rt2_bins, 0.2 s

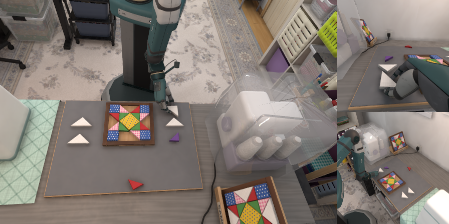R 405 274 29, 5 61 -79, 100 -9 0, 13, tips 15 27 124, 15 68 125, 7 44 68. Base. Camera 937 280 782, -56 -1 -83, -23 96 14

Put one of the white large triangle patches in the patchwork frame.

0 128 127 141 128 128 127 255 128 128 128 128 128 128 128 128 128 128 128 128
